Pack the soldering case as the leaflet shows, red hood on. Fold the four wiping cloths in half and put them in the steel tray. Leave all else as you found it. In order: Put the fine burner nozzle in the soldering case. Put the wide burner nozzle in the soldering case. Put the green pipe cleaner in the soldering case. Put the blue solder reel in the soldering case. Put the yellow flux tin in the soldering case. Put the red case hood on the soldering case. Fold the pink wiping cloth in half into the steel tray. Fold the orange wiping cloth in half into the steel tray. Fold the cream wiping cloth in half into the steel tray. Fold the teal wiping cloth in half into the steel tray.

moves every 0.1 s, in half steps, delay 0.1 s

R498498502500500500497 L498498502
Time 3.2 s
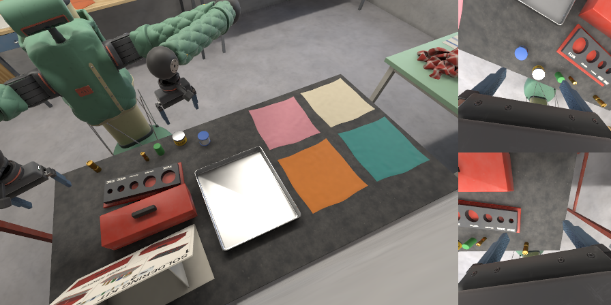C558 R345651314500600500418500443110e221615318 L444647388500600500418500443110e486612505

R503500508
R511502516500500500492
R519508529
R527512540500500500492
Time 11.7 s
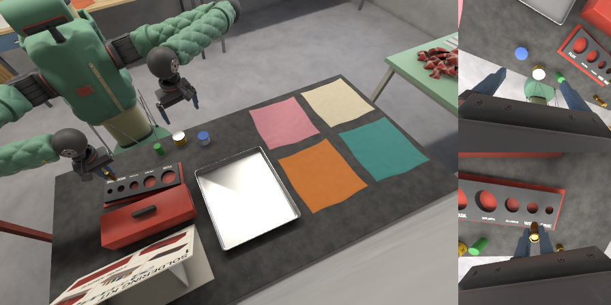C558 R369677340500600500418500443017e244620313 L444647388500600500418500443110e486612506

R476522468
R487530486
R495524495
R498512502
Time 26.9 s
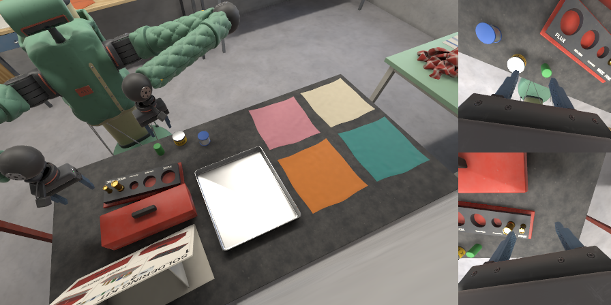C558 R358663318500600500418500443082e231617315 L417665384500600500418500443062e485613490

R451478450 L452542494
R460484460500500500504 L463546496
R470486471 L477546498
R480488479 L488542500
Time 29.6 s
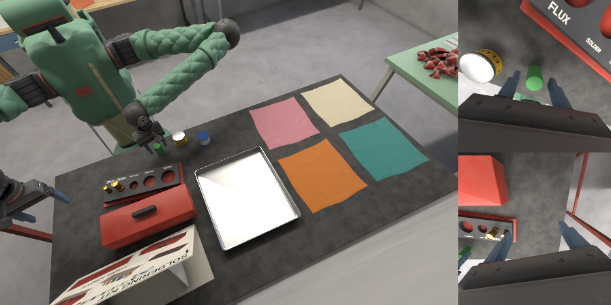C558 R345659304500600500418500443094e220619318 L406693383500600501418500443057e485623479

hold
L498496502498500500496
hold
hold
L500498502500500500496
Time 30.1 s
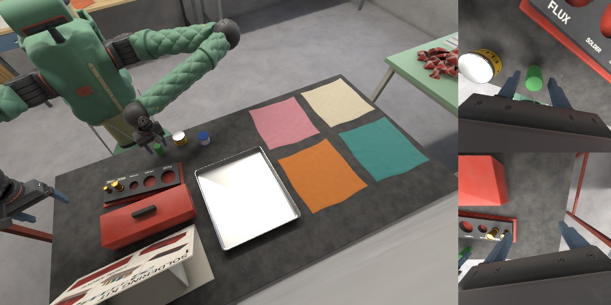C558 R345659304500600500418500443094e220619318 L406693383500600500418500443053e485624480

hold
L500498502500500500496
hold
L501498504500500500496
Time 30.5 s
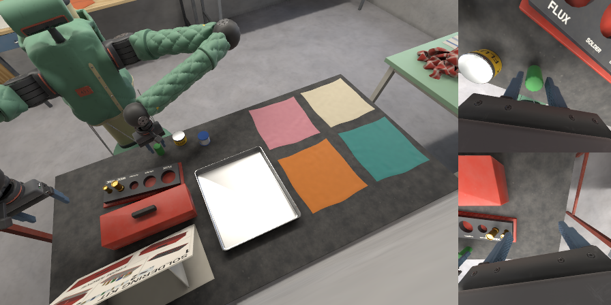C558 R345659304500600500418500443094e220619318 L406693383500600500418500443045e485624479

hold
L500498502500500500496
hold
L500496502500500500496
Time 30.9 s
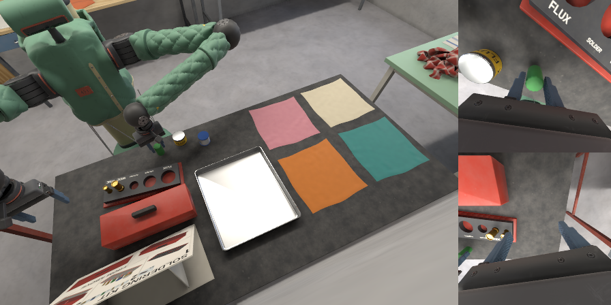C558 R345659304500600500418500443094e220619318 L406693383500600500418500443037e485624479

hold
L498496502500500500496
L498498502
hold
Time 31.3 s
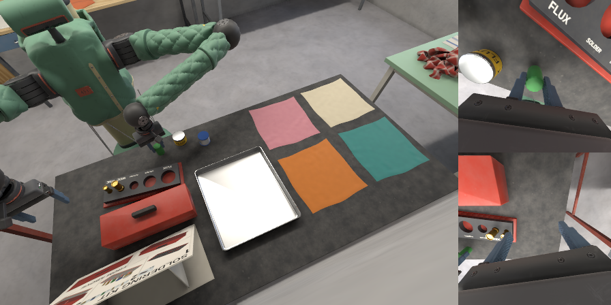C558 R345659304500600500418500443094e220619318 L406693383500600500418500443033e485624479

hold
hold
L500486502
L500474502
L500460502e496482499
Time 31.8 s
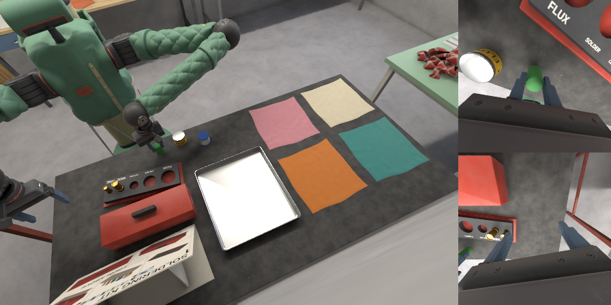C558 R345659304500600500418500443094e220619318 L406691383500600500418500443033e485623480

L500450502
L494438491500498500500
L490436477500496500500
L482454456500490500500
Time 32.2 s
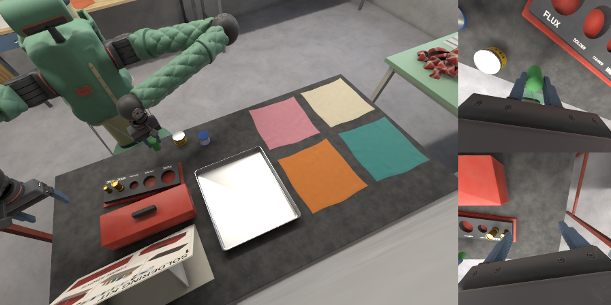C558 R345659304500600500418500443094e220619318 L405680380500600500418500442033e483617478

L475474439500484500500
L469492430500482500500e470488420
L469496428498484500500e468490422
L471496430498484500500
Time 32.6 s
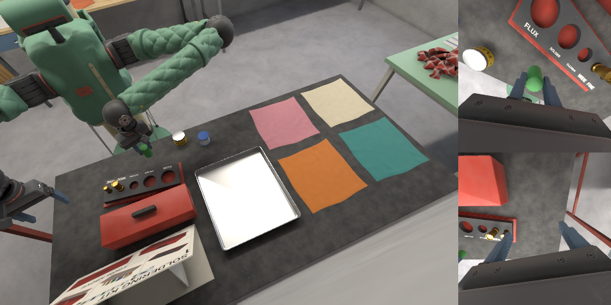C558 R345659304500600500418500443094e220619318 L399677366500600501426501433033e478613465

L472498432498484500500
L471498430498482500500
L471498430498482500500
L471496430500484500500e461498428
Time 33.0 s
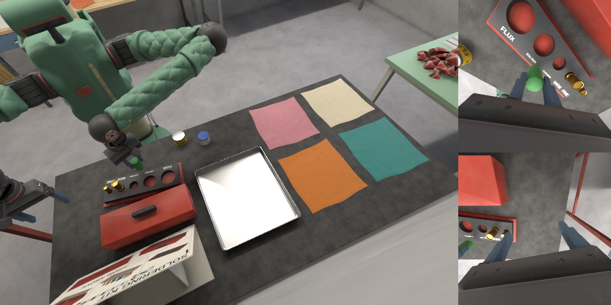C558 R345659304500600500418500443094e220619318 L393677351500600500435500424033e471613451

L472498434500484498500
L477510449498488498500
L484524468498492500500
L494528487
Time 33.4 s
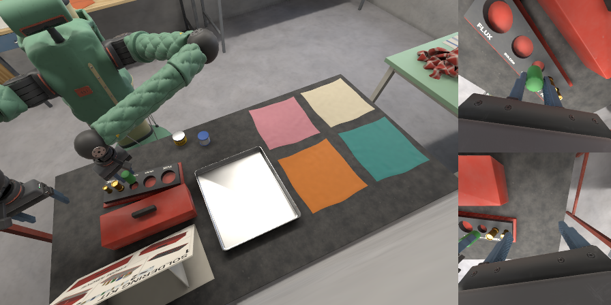C558 R345659304500600500418500443094e220618318 L388679341500600500441501419033e465612442

L500522498
L501514504
hold
hold
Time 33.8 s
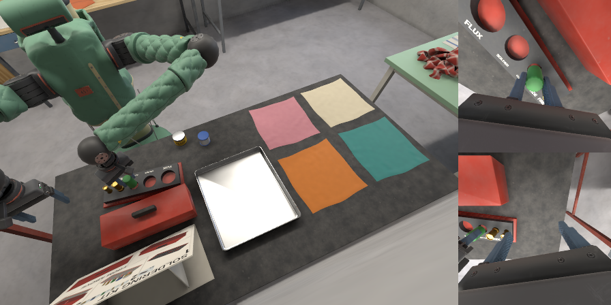C558 R345659304500600500418500443094e220618318 L388683340500600500442500419033e465615439

hold
L500500502
L500504502
L500510502
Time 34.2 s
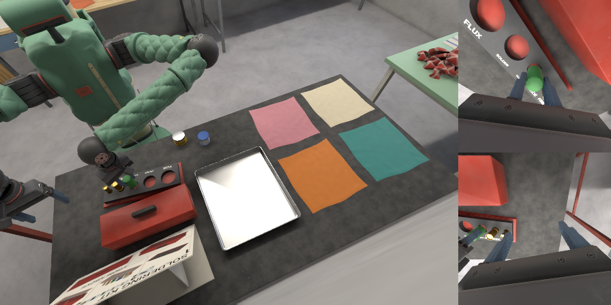C558 R345659304500600500418500443094e220618318 L388684340500600500442500419033e465615439

L500512502
L500514502
L500512502
L498512502
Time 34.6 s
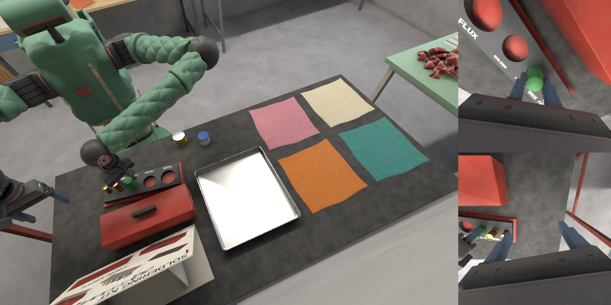C558 R345659304500600500418500443094e220618318 L388687339500600500442500419033e465617439

L499512504e496510490
L501512504
L500506502
L500502502
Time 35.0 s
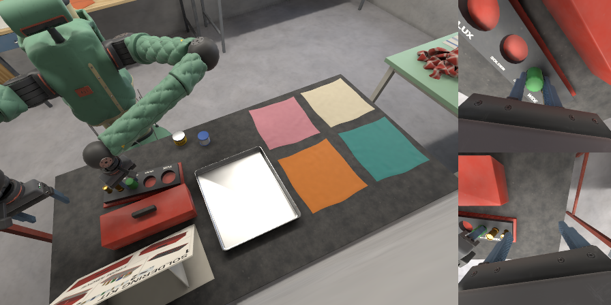C558 R345659304500600500418500443094e220618318 L388690340500600500442500419033e465617438

hold
hold
L501498504500500500510
hold
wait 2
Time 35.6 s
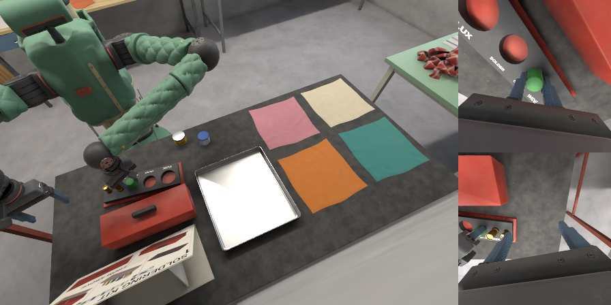C558 R345659304500600500418500443094e220618318 L388690340500600500442500419043e465618438

L500496502
hold
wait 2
L500486502
L500472502
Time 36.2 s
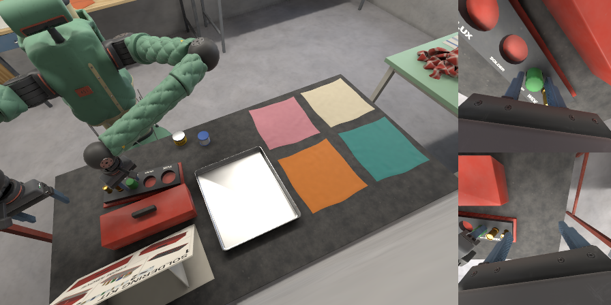C558 R345659304500600500418500443094e220618318 L388690340500600500442500419043e465618438

L500454502
L503442506
L513432514e498472513
L527430524500500500505e509474527
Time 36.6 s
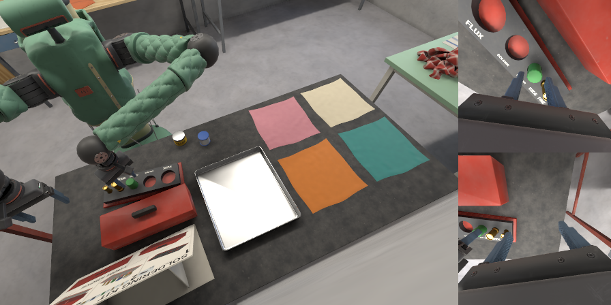C558 R345659304500600500418500443094e220618318 L389679340500600500442500419043e465612441

L545450539e524490544
L560476552500500500509e534506555
L569494559e540514564
L569498559500498500503e538516564
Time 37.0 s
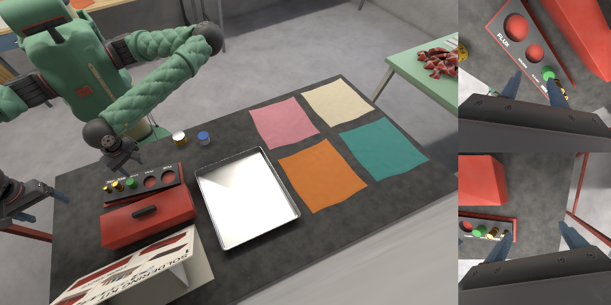C558 R345659304500600500418500443094e220619318 L400673350500600500442500419052e472610454

L567498559e536518565
L567498559500500500503e534518567
L567498559e532518567
L567498559500500500504e530520568
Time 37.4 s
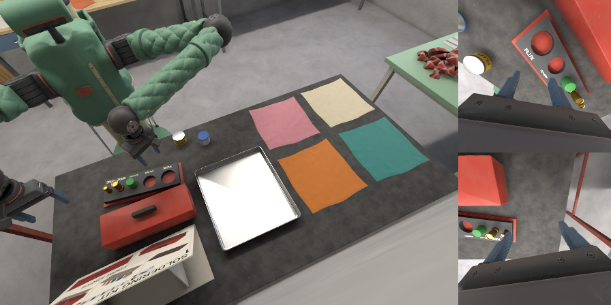C558 R345659304500600500418500443094e220619318 L414673361500600500442500419058e479613470

L569498559e526518568
L569500559500500500503
L569500559
L570500561500500500503
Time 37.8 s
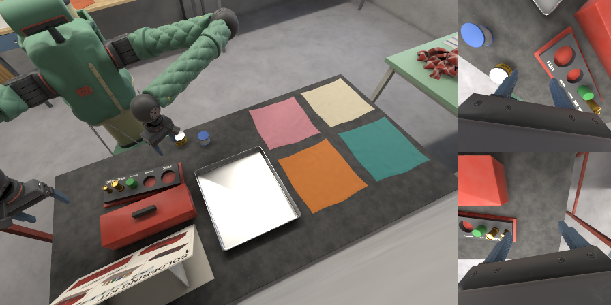C558 R345659304500600500418500443094e220619318 L428673373500600500442500419065e485616486

L567498559e516520566
L570498561502500500504e514518571
L567498557e511518565
L567500557500500500503e509522565
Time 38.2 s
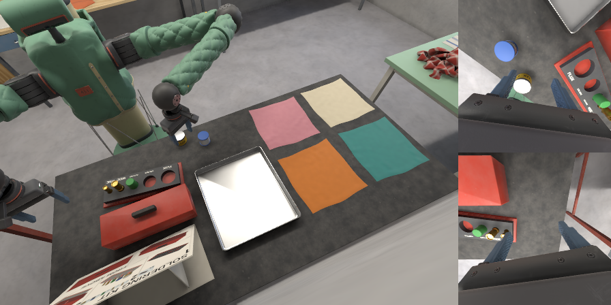C558 R345659304500600500418500443094e220619318 L443673385500600500442500419072e488620503

L565506556e507522564
L560514552
L541530535
L517544517
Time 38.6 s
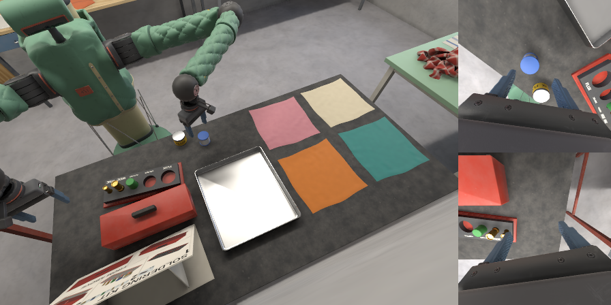C558 R345659305500600500418500443094e220619318 L454676394499600499442499419075e489623515

L503544506
L498532502
L498514500
hold
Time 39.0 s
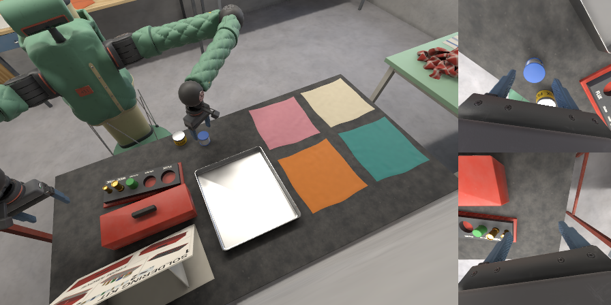C558 R345659304500600500418500443094e220619318 L455684395500600500442500419075e490627517

hold
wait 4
L496498501
L496498499
hold
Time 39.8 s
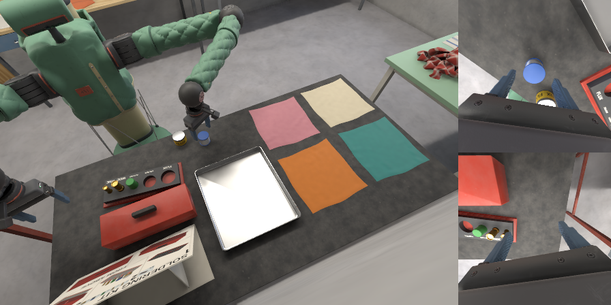C558 R345659304500600500418500443094e220619318 L455684395500600500442500419075e490628517

hold
hold
L498504502
L498514502
L500526502
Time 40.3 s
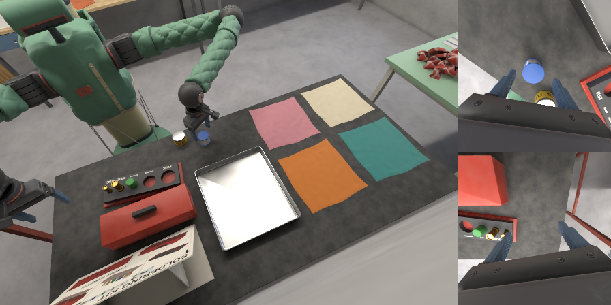C558 R345659304500600500418500443094e220619318 L455685395500600500442500419075e490628517

L500534500
L498534502e502510487
L498528502
L498518502
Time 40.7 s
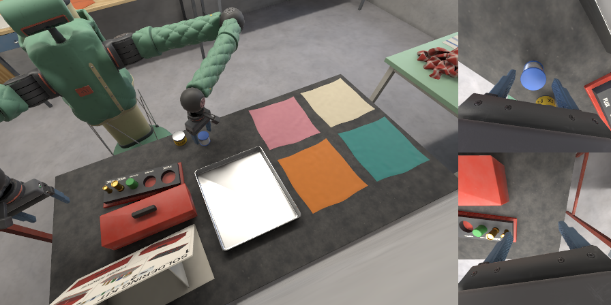C558 R345659304500600500418500443094e220619318 L455692395499600500442500419075e491630516

L498512500
L498504500
hold
L498498502500500500496
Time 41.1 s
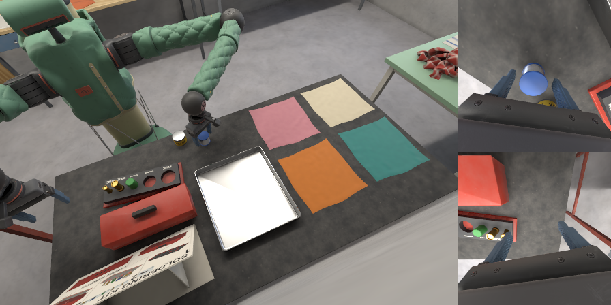C558 R345659304500600500418500443094e220619318 L455695395500600500442500419075e491631516

hold
L498496502500500500496
hold
L498496500500500498496
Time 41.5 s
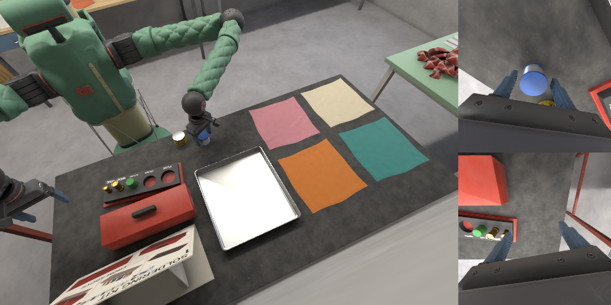C558 R345659304500600500418500443094e220619318 L455695395500600500442500419067e491631516

hold
L498498500500500500496
hold
L500498502500500500496
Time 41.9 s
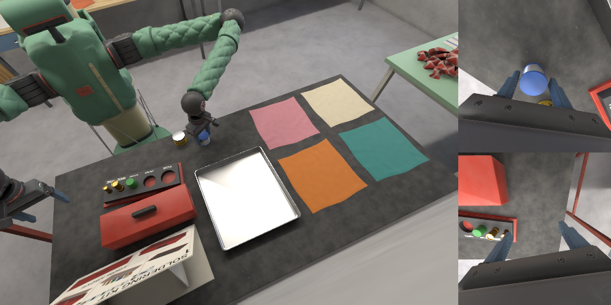C558 R345659304500600500418500443094e220619318 L455695395500600500442500419059e491631516

hold
L498496502500500500496
hold
L498496500500500500496
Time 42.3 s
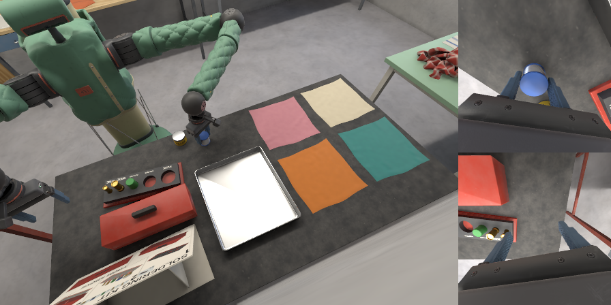C558 R345659304500600500418500443094e220619318 L455695395500600500442500419051e491631516

hold
L498498500500500500496
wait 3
L498486500
L498474500
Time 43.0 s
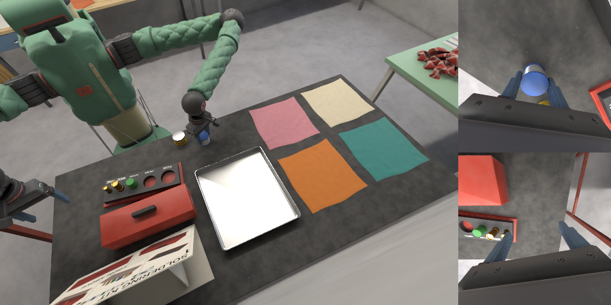C558 R345659304500600500418500443094e220619318 L455695395500600500442500419050e491631516

L498458500
L496446499
L488438490e496474476
L476438478e495468460
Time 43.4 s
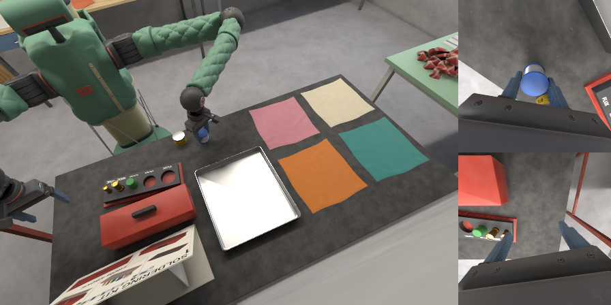C558 R345659304500600500418500443094e220619318 L455688395500600500442500419050e490629516

L461456462e496476442
L447476451e495482424
L442494445e493486416
L441496443e491486414
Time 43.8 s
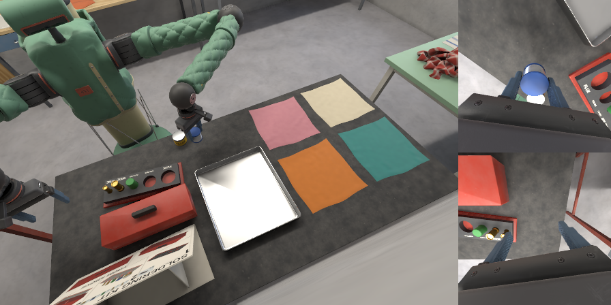C558 R345659304500600500418500443094e220619318 L446680386500600500442500419050e489623503

L444496447e487486417
L442496447
L442494445
L444494447
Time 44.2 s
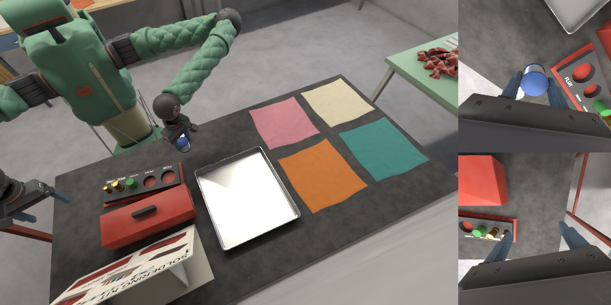C558 R345659304500600500418500443094e220619318 L436680376500600500442500419050e487620492

L444496445
L444496445e478492419
L444496445e473490417
L444494447e471494418
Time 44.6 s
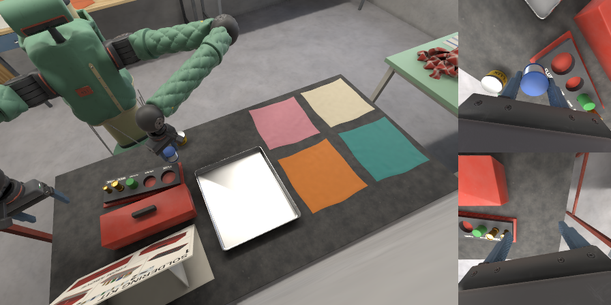C558 R345659304500600500418500443094e220619318 L425680364500600500442500419050e483618476

L442496447e472500420
L444494447e467500418
L444496447e466502421
L446498449e466504425
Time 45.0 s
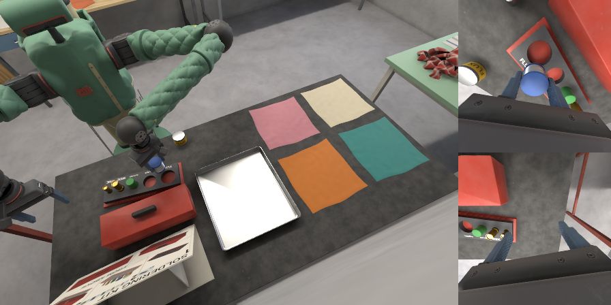C558 R345659304500600500418500443094e220619318 L411680351500600500442500419050e475615458

L457506461e473508440
L471516475
L486522488
L497520496
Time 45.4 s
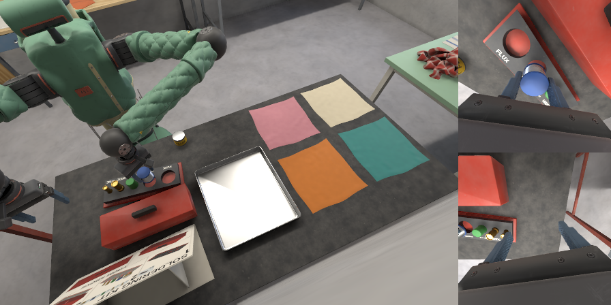C558 R345659304500600500418500443094e220619318 L403683343500600500442500419050e471616449

L500510502
hold
hold
hold
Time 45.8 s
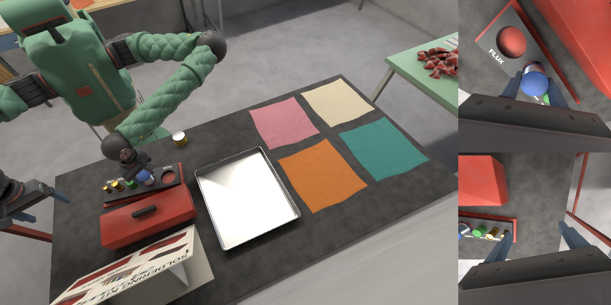C558 R345659304500600500418500443094e220619318 L403685343500600500442500419050e472617449

L500496502
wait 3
L501496504
L503496506
hold
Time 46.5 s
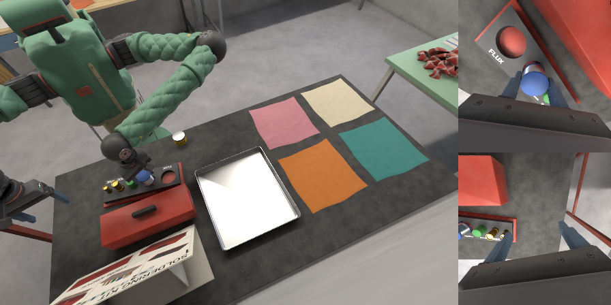C558 R345659304500600500418500443094e220619318 L403685343500600500442500419050e472618449

hold
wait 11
L500498502
L498504502
L498508502
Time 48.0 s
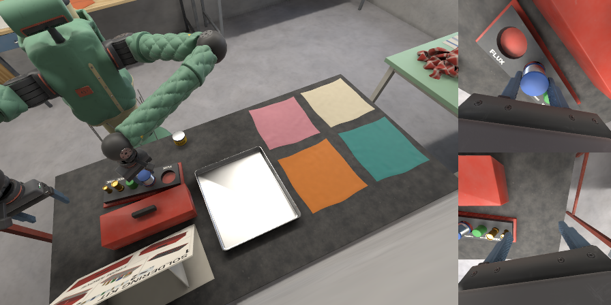C558 R345659304500600500418500443094e220619318 L403686343500600500442500419050e472618449

L499510504
L501512504
L500512502
L500512502
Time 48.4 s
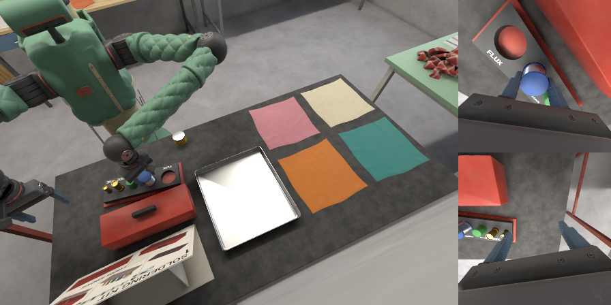C558 R345659304500600500418500443094e220619318 L403689343500600500442500419050e472620449

L500510502
L500508502
L500504502
hold
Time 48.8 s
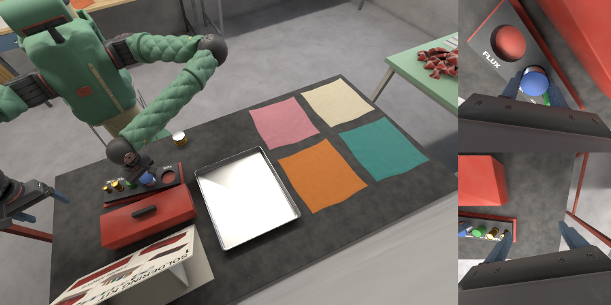C558 R345659304500600500418500443094e220619318 L403692343500600500442500419050e472621448

hold
L499498504500500500510
hold
L500498502
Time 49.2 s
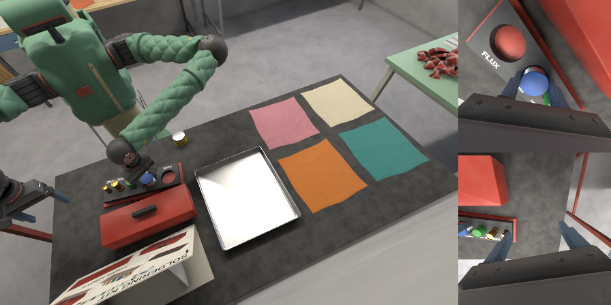C558 R345659304500600500418500443094e220619318 L403692343500600500442500419059e472621449

hold
L500498502
hold
hold
L501486504e495496493
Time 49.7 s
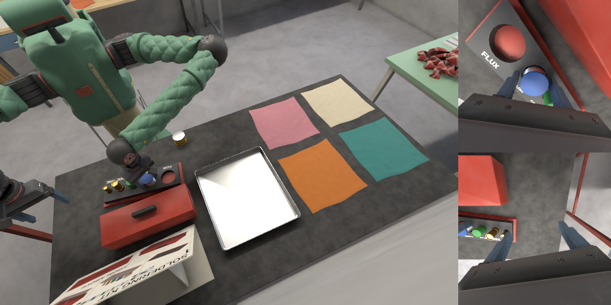C558 R345659304500600500418500443094e220619318 L403692343500600500442500419060e472621448

L501472504
L500454502
L501444504
L507434517
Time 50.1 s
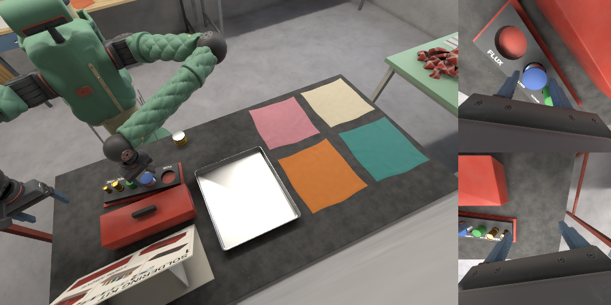C558 R345659304500600500418500443094e220619318 L403686343500600500442500419060e472618449

L514434534500500500505e506476525
L524450555e519482548
L529476572500500500505
L537494581
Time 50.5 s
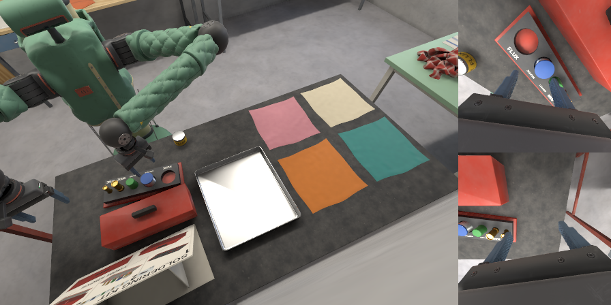C558 R345659304500600500418500443094e220619318 L407675353500600500442500419068e476613460

L537498581500500500503
L535500581
L535500581500500500504e525510571
L535500581
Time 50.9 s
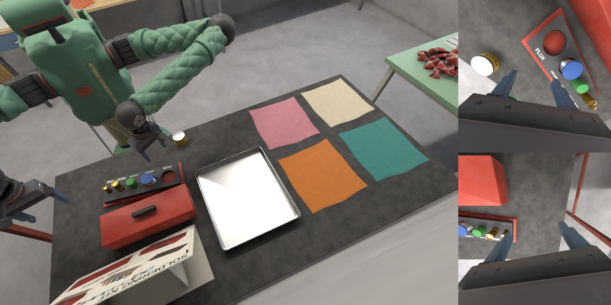C558 R345659304500600500418500443094e220619318 L415676370500600500442500419075e482615477

L535498581502500500503
L535500581
L535500581500500500504
L534502579e517520582
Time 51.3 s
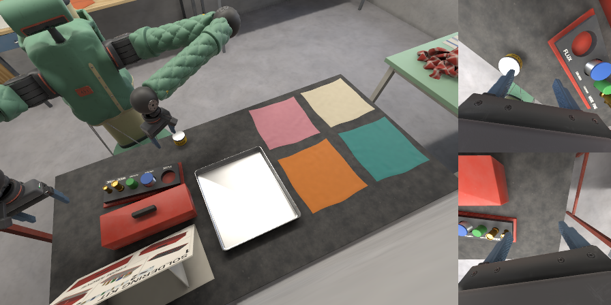C558 R345659304500600500418500443094e220619318 L422676386500600500442500419082e487618495

L532508576e511518575
L522524555
L511540529
L504540510
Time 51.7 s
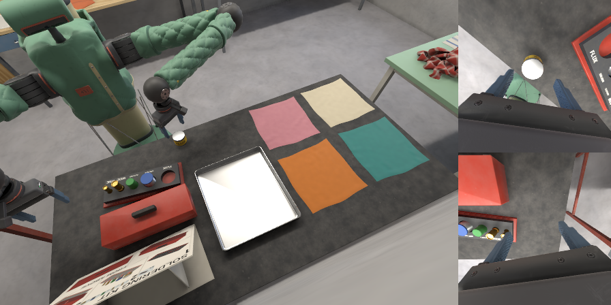C558 R345658305500600500418500443094e220619318 L427680397500600499442499419082e489621507

L500530502
L498514500
hold
hold
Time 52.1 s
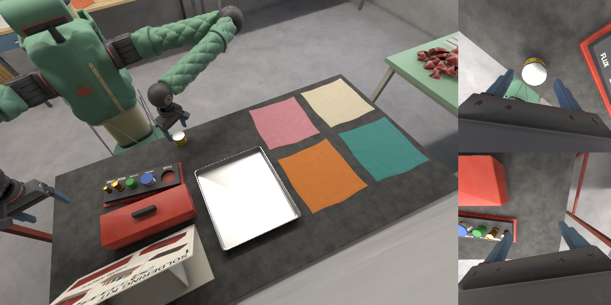C558 R345659304500600500418500443094e220619318 L427685397500600500442500419082e489624507

hold
hold
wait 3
L498498500
hold
